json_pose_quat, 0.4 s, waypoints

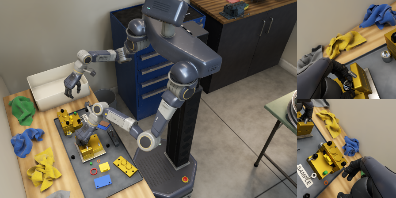R 465 -310 160, 3 -10 -99, 94 34 0, 33, tips 15 22 125, 24 71 125, 6 71 125, -10 40 66, -21 39 59. L 519 -26 65, 3 -4 -100, -98 -18 -2, 18, tips 16 -28 124, 27 -61 125, 6 -61 125, -10 -43 56, -22 -42 51. Base. Camera 638 915 1272, -34 -62 -71, -88 48 0
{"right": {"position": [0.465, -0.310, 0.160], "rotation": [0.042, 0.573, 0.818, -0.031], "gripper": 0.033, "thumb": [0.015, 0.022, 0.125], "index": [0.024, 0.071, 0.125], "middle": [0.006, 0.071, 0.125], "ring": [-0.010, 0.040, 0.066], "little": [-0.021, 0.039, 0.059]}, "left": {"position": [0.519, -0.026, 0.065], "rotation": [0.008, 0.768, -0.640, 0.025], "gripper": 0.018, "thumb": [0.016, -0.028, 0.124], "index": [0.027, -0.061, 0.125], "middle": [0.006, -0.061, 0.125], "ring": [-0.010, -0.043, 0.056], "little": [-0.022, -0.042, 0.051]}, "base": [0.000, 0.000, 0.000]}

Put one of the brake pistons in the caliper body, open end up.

{"right": {"index": [0.023, 0.071, 0.125]}, "left": {"position": [0.519, -0.026, 0.075], "rotation": [0.010, 0.767, -0.641, 0.025], "gripper": 0.028, "thumb": [0.018, -0.022, 0.124], "index": [0.029, -0.068, 0.125], "middle": [0.006, -0.069, 0.125], "ring": [-0.010, -0.042, 0.057], "little": [-0.022, -0.041, 0.053]}}
